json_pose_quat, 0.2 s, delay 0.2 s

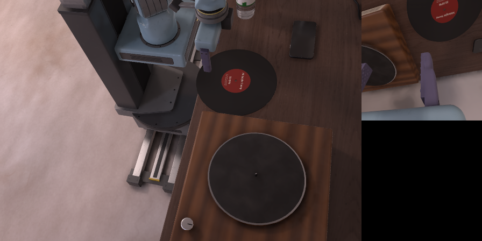R 382 -349 272, 0 2 -100, 3 100 2, 72. Camera 529 -875 896, -24 42 -87, 96 24 -15
{"arm": {"position": [0.382, -0.349, 0.272], "rotation": [0.001, 0.015, 1.000, 0.011], "gripper": 0.072}}

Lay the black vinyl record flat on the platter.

{"arm": {"position": [0.374, -0.343, 0.241], "rotation": [-0.004, 0.114, 0.990, 0.078]}}
